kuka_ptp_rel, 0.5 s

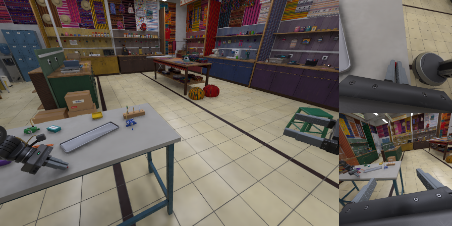R joints 3 69 38 129 -48 9 -88, 480 -381 287, 78 63 -7, 63 -77 5, 110. L joints 91 62 -97 66 -64 45 -152, 574 461 19, 20 -68 -70, -96 -29 0, 6. Torso joints 635. Base. Camera 142 -1 501, 89 -1 -46, -1 -100 0

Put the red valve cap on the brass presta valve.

R: PTP_REL {A1 0.08, A2 0.09, A3 0.01, A4 0.01, A5 -0.01, A6 0.01, A7 0.12}
L: PTP_REL {A1 15.61, A2 -0.80, A3 -9.34, A4 0.62, A5 -5.06, A6 5.02, A7 2.42}
L: GRIP(0.0)
